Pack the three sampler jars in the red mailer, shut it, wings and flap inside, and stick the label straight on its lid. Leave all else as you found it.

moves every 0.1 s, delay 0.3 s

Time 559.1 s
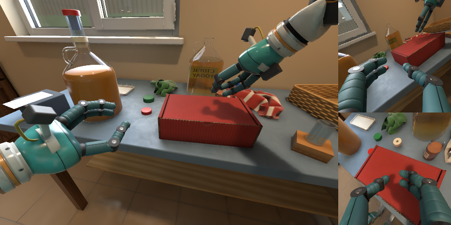C532 R536534337459578548589523538020t500480645i512518647m488517646e582524246 L467542309556511582572544446035t500527646i512475647m488474647e379528214 E512532

R513494513490511509500 L445501511503502517500
R511494512491510508500 L445501511503502517500
R510496510492508507500 L444501511503502517500
R508497508493507506500 L445501511502502517500
R506497506495505504500 L445501511502503517500e493484493
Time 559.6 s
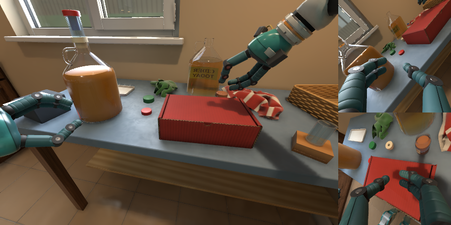C532 R543531344454579541589544513020t500480645i512518647m488517646e580519252 L437543315554522581552566447035t500527646i512475647m488474647e364510211 E512532

R504498503497503502500 L446501511502503517500e496490495
L445502511502502517500
L445500512502502517500
L445501511502502517500
L445501511501502517500e498496506
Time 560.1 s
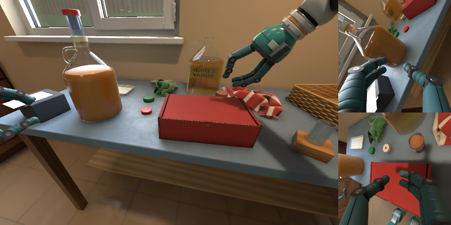C532 R546529347451579538585552500020t500480645i512518647m488517646e580514256 L408544321550535579526581448035t500527646i512475647m488474647e360499207 E512532

L445500512501502517500
L447500512501503517500
L450501511501503516500
L459501509501501513500
L470501506501501510500
